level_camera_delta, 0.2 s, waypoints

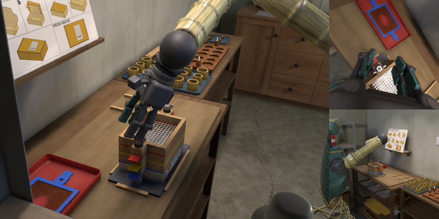R -53 465 761, -44 90 -4, -32 -11 94, 54. Base. Camera 675, 3 48 88, 100 -6 0

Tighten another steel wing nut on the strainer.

R505505503509468482500 B500500500
